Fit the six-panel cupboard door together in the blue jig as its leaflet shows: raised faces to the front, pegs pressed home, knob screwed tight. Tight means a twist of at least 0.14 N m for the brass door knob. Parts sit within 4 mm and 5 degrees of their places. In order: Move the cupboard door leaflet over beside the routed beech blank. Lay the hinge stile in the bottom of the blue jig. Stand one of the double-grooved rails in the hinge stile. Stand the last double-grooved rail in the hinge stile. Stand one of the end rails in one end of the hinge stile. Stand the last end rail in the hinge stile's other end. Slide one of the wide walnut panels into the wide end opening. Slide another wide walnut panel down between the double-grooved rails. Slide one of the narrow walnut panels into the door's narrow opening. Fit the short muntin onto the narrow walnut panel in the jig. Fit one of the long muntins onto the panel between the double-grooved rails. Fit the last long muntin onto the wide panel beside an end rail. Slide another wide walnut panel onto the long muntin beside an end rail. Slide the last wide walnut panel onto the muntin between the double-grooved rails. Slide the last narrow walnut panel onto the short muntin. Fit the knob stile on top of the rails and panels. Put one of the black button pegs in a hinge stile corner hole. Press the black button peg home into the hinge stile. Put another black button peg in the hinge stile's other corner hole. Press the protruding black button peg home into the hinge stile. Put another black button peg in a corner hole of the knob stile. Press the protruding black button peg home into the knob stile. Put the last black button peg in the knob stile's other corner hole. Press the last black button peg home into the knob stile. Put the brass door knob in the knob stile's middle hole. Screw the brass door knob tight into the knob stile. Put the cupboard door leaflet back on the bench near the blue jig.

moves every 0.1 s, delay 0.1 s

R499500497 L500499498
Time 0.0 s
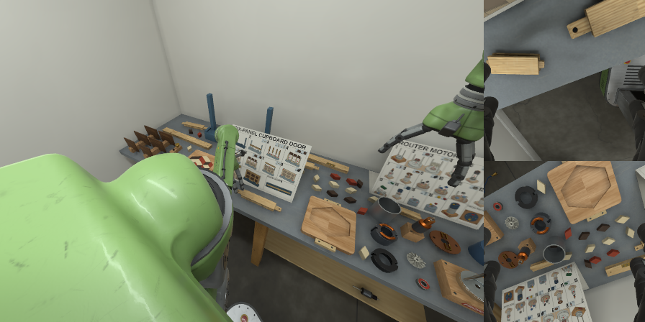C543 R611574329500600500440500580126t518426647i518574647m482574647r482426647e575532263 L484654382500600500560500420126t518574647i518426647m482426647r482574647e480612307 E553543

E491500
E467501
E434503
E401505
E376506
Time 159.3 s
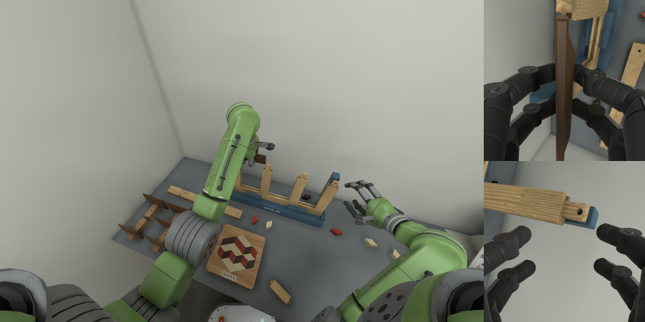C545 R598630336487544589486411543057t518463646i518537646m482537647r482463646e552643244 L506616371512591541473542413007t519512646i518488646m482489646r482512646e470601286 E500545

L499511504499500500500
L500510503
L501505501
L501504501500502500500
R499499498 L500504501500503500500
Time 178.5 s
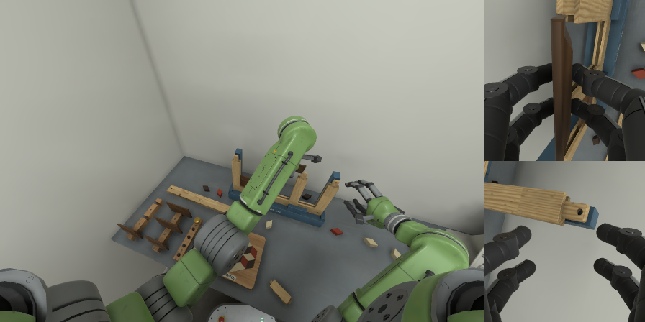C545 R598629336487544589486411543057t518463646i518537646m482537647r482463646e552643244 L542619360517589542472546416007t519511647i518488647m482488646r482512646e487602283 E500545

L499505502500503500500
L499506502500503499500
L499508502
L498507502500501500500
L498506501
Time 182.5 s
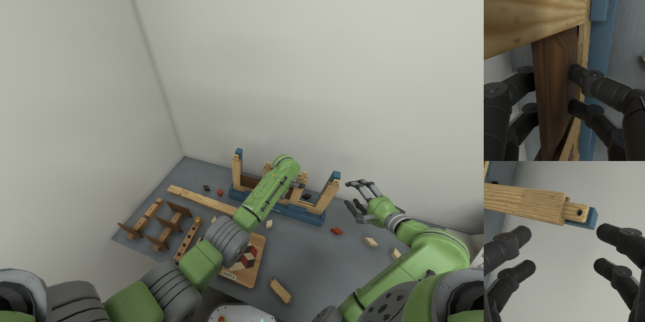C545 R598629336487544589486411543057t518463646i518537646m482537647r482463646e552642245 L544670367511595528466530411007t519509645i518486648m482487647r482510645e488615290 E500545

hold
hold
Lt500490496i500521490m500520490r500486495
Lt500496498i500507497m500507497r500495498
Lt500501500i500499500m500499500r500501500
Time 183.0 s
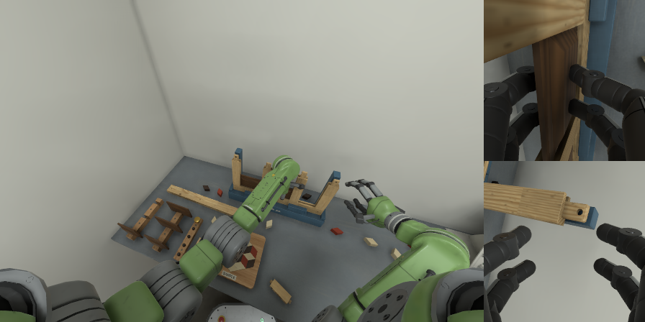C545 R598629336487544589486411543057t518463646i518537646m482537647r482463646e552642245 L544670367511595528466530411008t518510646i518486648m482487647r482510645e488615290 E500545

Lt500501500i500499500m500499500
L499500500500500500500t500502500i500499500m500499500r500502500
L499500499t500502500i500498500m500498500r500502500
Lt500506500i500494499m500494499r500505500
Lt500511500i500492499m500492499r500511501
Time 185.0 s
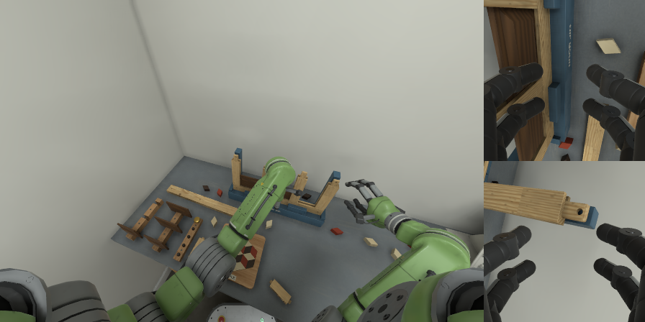C545 R598629336487544589486411543057t518463646i518537646m482537647r482463646e552642245 L531656349511596527466529411038t518527647i518473647m482473647r482527647e479620277 E500545

Re500499500 L446508491e473513488
L446507493496500501500e474512486
L446508493496500502500e476508486
Re501501501 L445507493e477507487
L445507493498499502500e479507485
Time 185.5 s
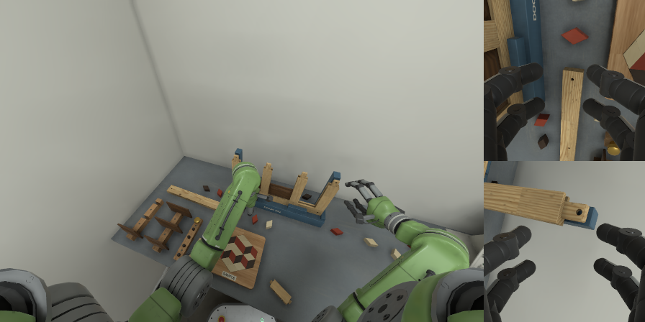C545 R598629336487544589486411543057t518463646i518537646m482537647r482463646e552642244 L504661344509597522466523409038t518527647i518473647m482473647r482527647e465627268 E500545

L445507493497499502500e481506486
L446507494497500501500e483504488
L446507494497500501500e484505488
L446507494e486504489
L446507494498500502500e488504490
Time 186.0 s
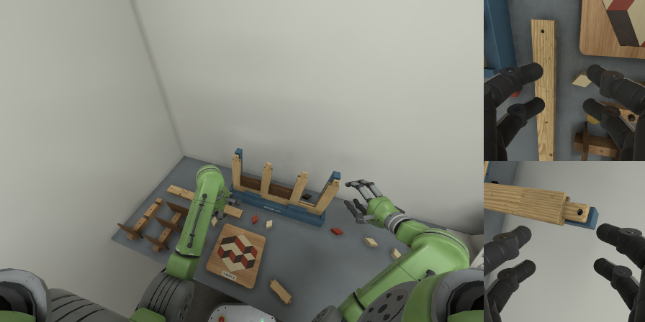C545 R598629336487544589486411543057t518463646i518537646m482537647r482463646e552642244 L476664341508598518466519408038t518527647i518473647m482473647r482527647e454630261 E500545

L447506494498499502500e489503493
L447505494498499502500e490502495
Re500499500 L447506493498500501500e491503498
L447506493498500501500e491502499
L447505494498500502500e491501501
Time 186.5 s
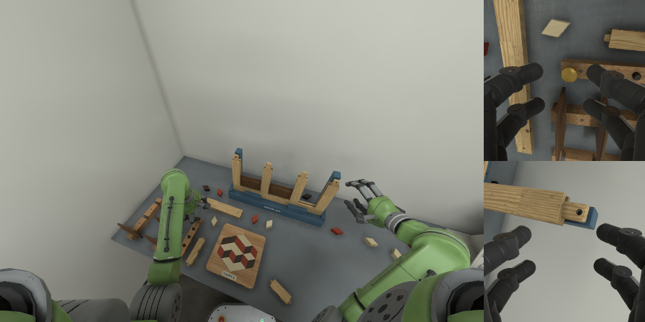C545 R598629336487544589486411543057t518463646i518537646m482537647r482463646e552642245 L448667338507599514466516407038t518527647i518473647m482473647r482527647e448632257 E500545

Re500499500 L447505493498500502500e490502505
L447506493498499502500
L447505493498499502500
L447505493498500502500
L447505493498500502500
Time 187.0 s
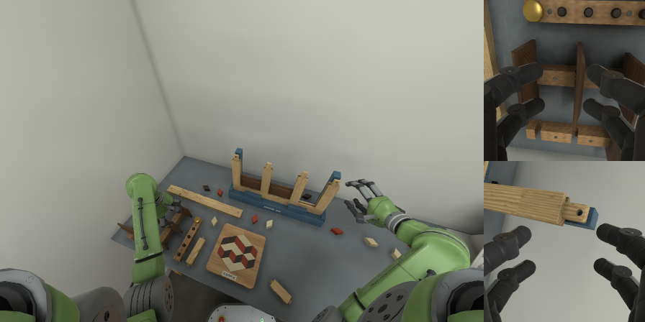C545 R598629336487544589486411543057t518463646i518537646m482537647r482463646e552641244 L420670335505599510466512407038t518527647i518473647m482473647r482527647e443632259 E500545

L447504493498500502500
L448504493498499502500
L448504493498499502500
L447505493497500502500
L447506493497500502500
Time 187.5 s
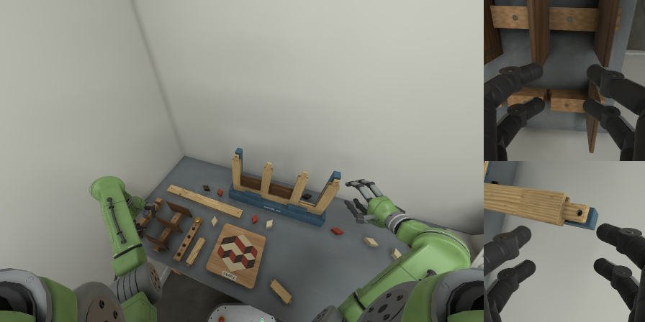C545 R598629336487544589486411543057t518463646i518537646m482537647r482463646e552641244 L392673331503600506466507406038t518527647i518473647m482473647r482527647e433631265 E500545

L449506493497500502500
L456507494497499502500
L466506496498499502500
L482504498499500502500
hold
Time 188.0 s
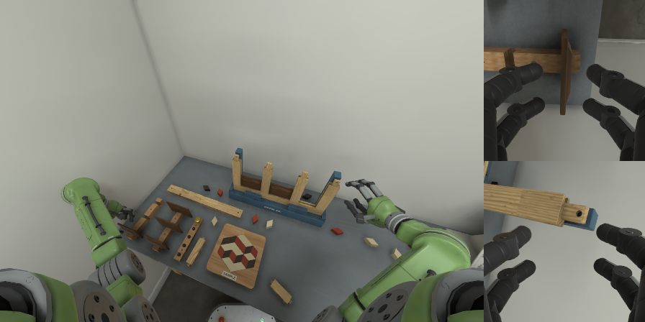C545 R599628336487544589486411543057t518463646i518537646m482537647r482463646e552641244 L369677328502600501467502406038t518527647i518473647m482473647r482527647e421628272 E500545

L501499499
hold
hold
hold
L501500500
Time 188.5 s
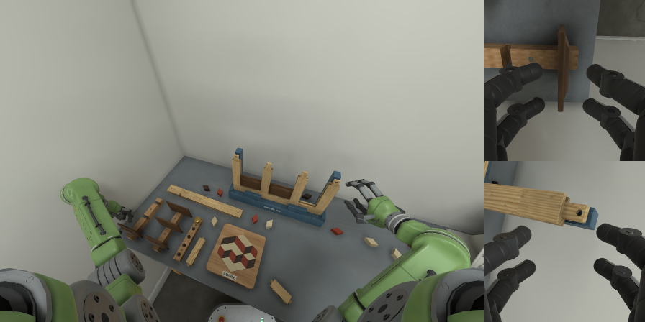C545 R598629336487544589486411543057t518463646i518537646m482537647r482463646e552641244 L368677328501600501466501406038t518527647i518473647m482473647r482527647e420629272 E500545

L502500500
hold
hold
hold
L501507499
L500516499
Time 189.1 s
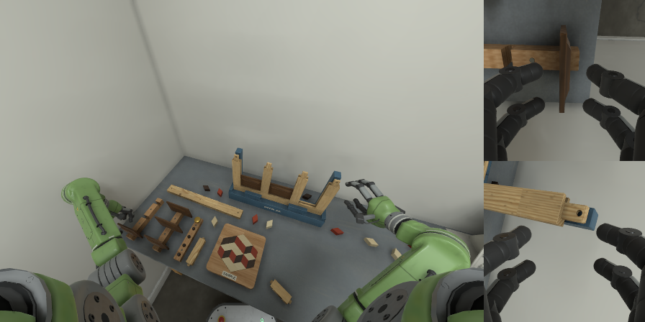C545 R598629336487544589486411543057t518463646i518537646m482537647r482463646e552641244 L369677328501600501466501406038t518527647i518473647m482473647r482527647e420629272 E500545

L500521499
L500520499
L501519499
L501518499
L501515499
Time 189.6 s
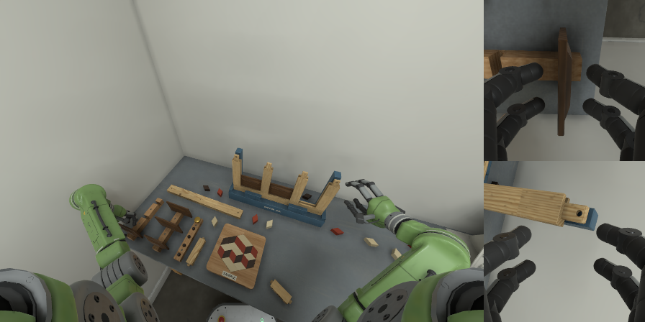C545 R598629336487544589486411543057t518463646i518537646m482537647r482463646e552641244 L369687328501600501466501406038t518527647i518473647m482473647r482527647e421632272 E500545

L501511499
L501505499
L500501499
hold
hold
hold
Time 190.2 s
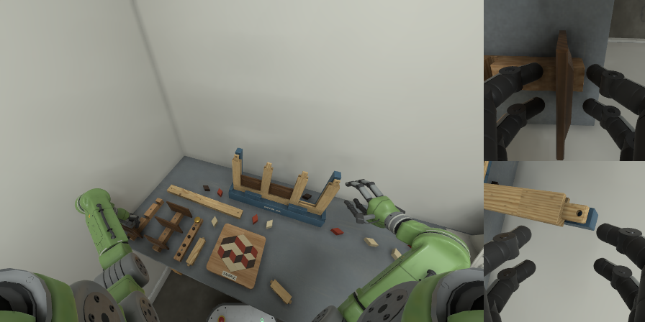C545 R598629336487544589486411543057t518463646i518537646m482537647r482463646e552641244 L369693328501600501466501406038t518527647i518473647m482473647r482527647e421633271 E500545

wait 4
Lt500495500i500506500m500505500r500495500
hold
Lt500495500m500505500r500495500
Lt500495500i500506500m500505500r500495500
Lt500495500i500506500m500505500r500495500
Lt500495500i500506500m500505500r500495500
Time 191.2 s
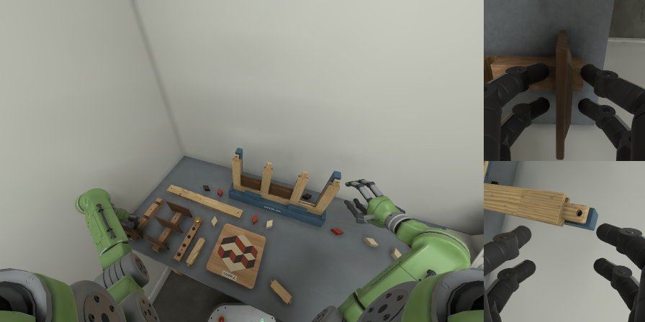C545 R598629336487544589486411543057t518463646i518537646m482537647r482463646e552641244 L369692328501600501466501406026t518521647i518479647m482479647r482521647e421633271 E500545

Lt500495500i500506500m500505500r500495500
Lt500495500i500506500m500505500r500495500
Lt500495500i500506500m500505500r500495500
Lt500495500i500506500m500505500r500495500
Lt500500499i500501499m500506500r500495500
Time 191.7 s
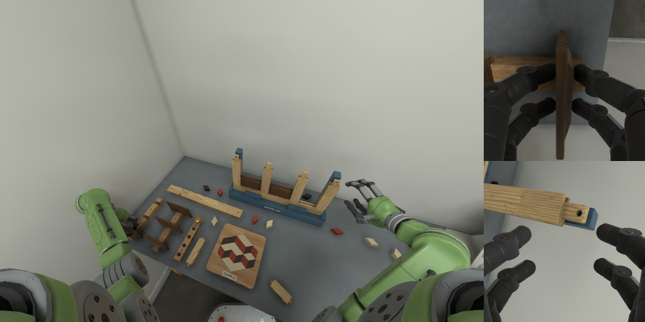C545 R598629336487544589486411543057t518463646i518537646m482537647r482463646e552641244 L369692328501600501466501406011t518514647i518487647m482486647r482514647e421633271 E500545

Lt500496498i500507497m500505498r500496498
Lt500490495i500516493m500513494r500487494
Lt500484493i500523489m500520489r500479489
Lt500483492i500525487m500522488r500477488
Li500524488r500478489
Lm500521489
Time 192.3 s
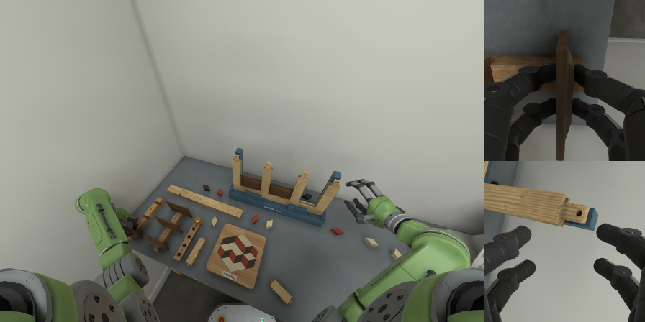C545 R598629336487544589486411543057t518463646i518537646m482537647r482463646e552641244 L369693328501600501466501406007t518512646i518489647m482489646r482512646e421633271 E500545

hold
hold
R500498499 L500488499
R500496499 L500477499
R501495498 L500472499
R501495498 L502470499500500501500
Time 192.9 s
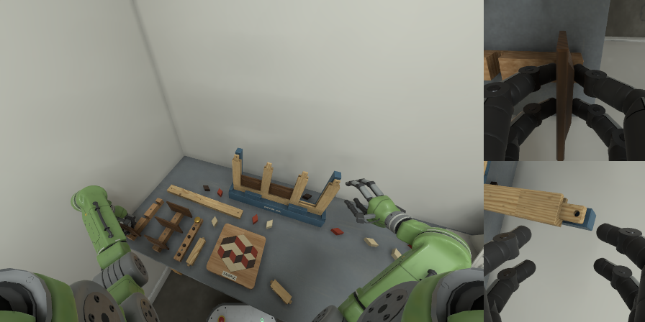C545 R598628336487544589486411543057t518463646i518537646m482537647r482463646e552641244 L369687328501600501466501406007t518512646i518489647m482489646r482512646e421632271 E500545

R501494499 L507465503503498505500
R501493499 L513462507507497509500
R501493499 L522462513509496511500
R501492499 L529462518510495512500
R501492499 L531462521511495512500
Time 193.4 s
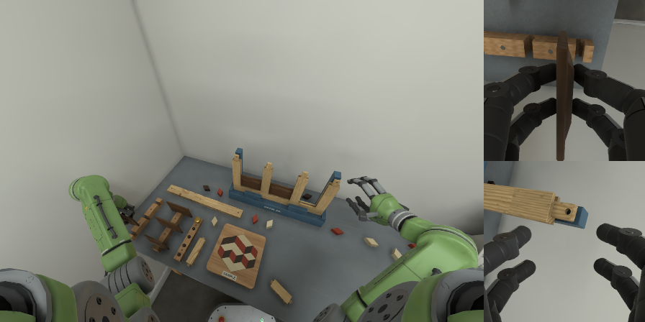C545 R598624336487544589486411543057t518463646i518537646m482537647r482463646e554640245 L375668333486598511470507405007t518512646i518489647m482489646r482512646e427631268 E500545

R501493499 L531462521512495511500
R500493499 L530462519512496509500
R500493499 L529462518512496508500
R500493498 L528461517512496508500
R500494498 L527462517511496507500
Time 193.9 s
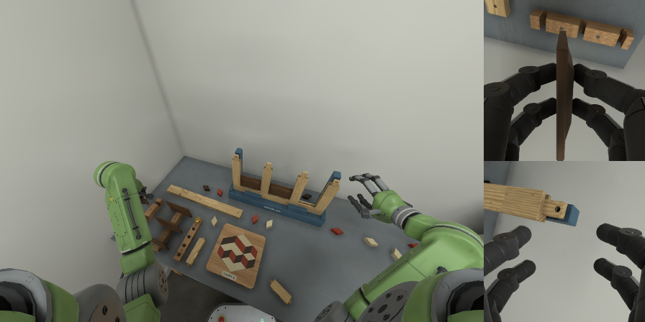C545 R598621336487544589486411543057t518463646i518537646m482537647r482463646e555639246 L390647344466589530476522406007t518512646i518489647m482489646r482512646e438631265 E500545

R500494499 L524466514510497505500
R500495499 L519473511507498504500
R499497499 L510485506504499502500
hold
R499499499
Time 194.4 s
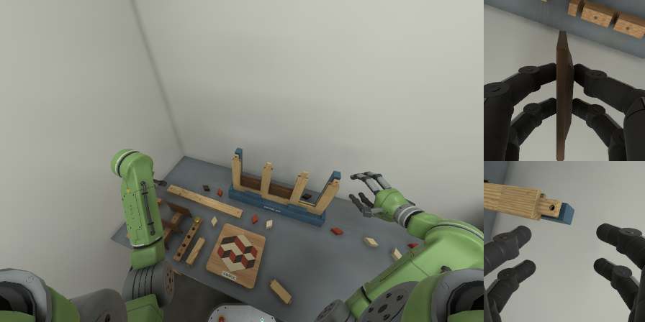C545 R598619336487544589486411543057t518463646i518537646m482537647r482463646e556639247 L399634351458582539478533408007t518512646i518489647m482489646r482512646e442629267 E500545

L499500498
hold
hold
hold
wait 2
B496501500
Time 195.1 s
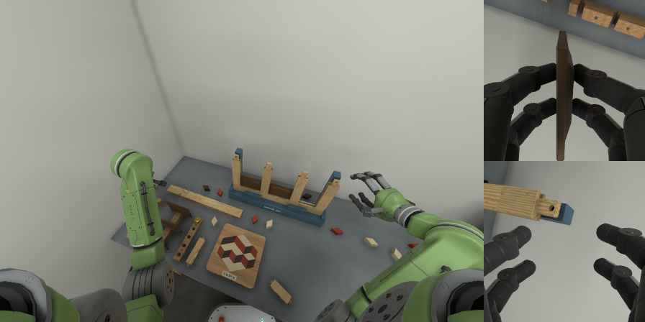C545 R598619336487544589486411543057t518463646i518537646m482537647r482463646e556639247 L399634351458582539478533408007t518512646i518489647m482489646r482512646e442629267 E500545

B485505500
L499499497 B470511500
B458516499
B450518499
B450518500
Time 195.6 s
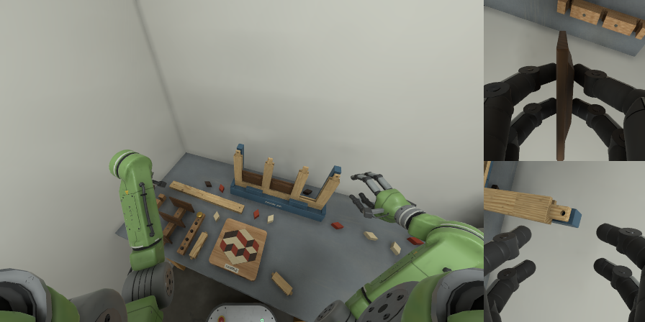C546 R598619334487545588486411543057t518463646i518537646m482537647r482463646e554638243 L399634348458582539478532408007t518512646i518489647m482489646r482512646e440629262 E500545

B456516500
B468512500
B484506499
B497500496
B501494487
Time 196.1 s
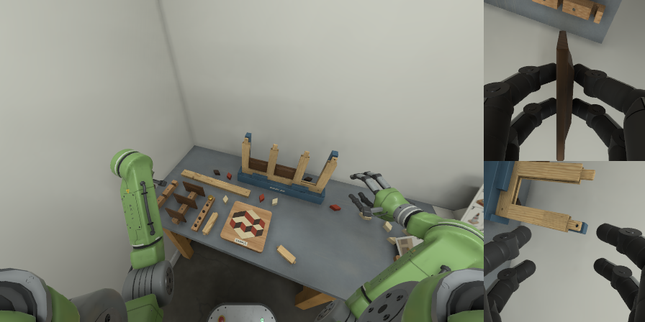C545 R599618338487544589486410542057t518463646i518537646m482537647r482463646e558639252 L400634352459582540478534409007t518512646i518489647m482489646r482512646e443630272 E500545

B501489474
B500484461
B499480451
B498476441
B497473434
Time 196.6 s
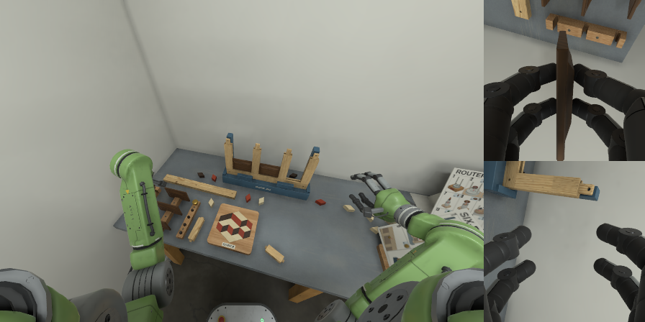C546 R599619335487545589486411543057t518463646i518537646m482537647r482463646e557639246 L400634350459582539478533408007t518512646i518489647m482489646r482512646e443629265 E500545

B497470427
B498468423
B499468422
B498468422
B498469425
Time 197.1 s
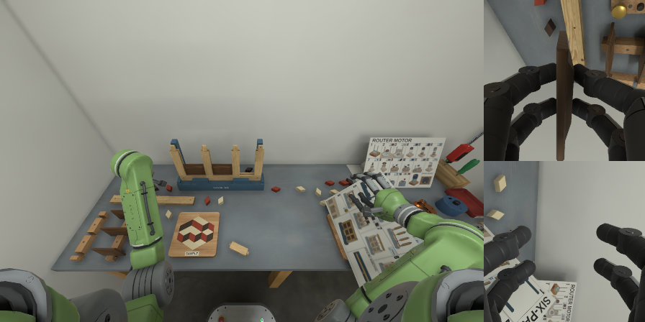C545 R598619336487545589486411543057t518463646i518537646m482537647r482463646e556639246 L399634350458582539478533408007t518512646i518489647m482489646r482512646e442629266 E500545

B498471429
B498474436
B498477444
B499481454
B500486465
